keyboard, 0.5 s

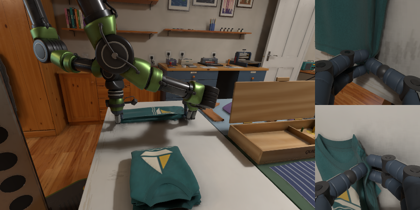R 154 336 709, -9 86 50, 15 51 -85, 0, tips 0 -8 142, 12 8 144, -12 6 144. L -171 335 650, -9 86 50, 15 50 -85, 0, tips 0 6 142, 12 -7 144, -12 -7 144. Base. Camera 362, 1 37 93, 100 -3 0

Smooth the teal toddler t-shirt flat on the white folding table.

R> d1
